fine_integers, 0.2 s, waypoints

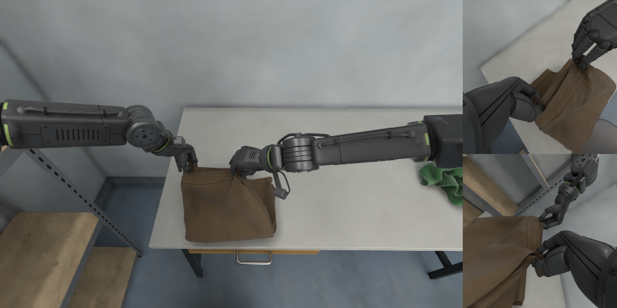R 478 -24 1028, 26 13 -96, 30 93 21, 0, tips 15 37 103, 19 51 106, 2 48 106, -10 41 102, -23 42 92. L 478 113 1027, -41 -21 -89, -89 30 34, 0, tips 9 -44 100, 18 -50 106, 1 -51 107, -11 -43 102, -24 -44 92. Base. Head 0 49. Camera 133 0 1504, 66 0 -75, 0 -100 0
47751,-2407,102827,4747,28525,2521,0,1487,3712,10276,1948,5084,10616,228,4755,10633,-1042,4077,10194,-2289,4239,9191,47765,11264,102727,16227,-21244,-1134,0,908,-4388,9974,1802,-4986,10583,62,-5145,10656,-1062,-4287,10229,-2356,-4379,9172,0,0,0,-2,8497

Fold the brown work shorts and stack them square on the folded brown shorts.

52751,-2408,99827,4880,28058,2558,0,1887,7212,7876,1621,2522,9366,394,3383,9909,-1100,4109,10224,-2281,4236,9191,52765,11263,99727,16322,-21362,-1117,0,1762,-6996,8048,1646,-2506,9340,361,-3689,9888,-1039,-4168,10177,-2350,-4376,9173,-72,3,0,-2,8505
